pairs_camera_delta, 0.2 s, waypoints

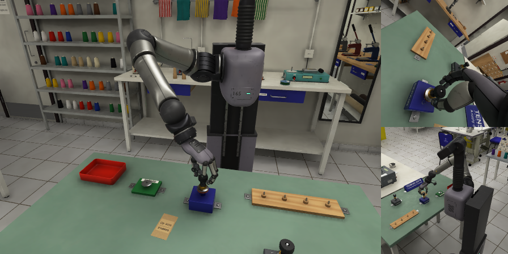R 36 140 658, 0 91 42, 78 26 -56, 34, tips 13 16 105, 20 62 105, 5 63 105, -9 34 55. Base. Camera 501, 0 -91 -42

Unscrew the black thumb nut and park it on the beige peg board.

position x=+1 y=+0 z=+0 rotation rx=+0.0 ry=-0.9 rz=-0.5 grip=-6 thumb thumb_x=+0 thumb_y=+5 thumb_z=+0 index index_x=+0 index_y=-4 index_z=+0 middle middle_x=+0 middle_y=-4 middle_z=+0 ring ring_x=+0 ring_y=+0 ring_z=-1 | base forward=+0 left=+0 turn_left=+0.0
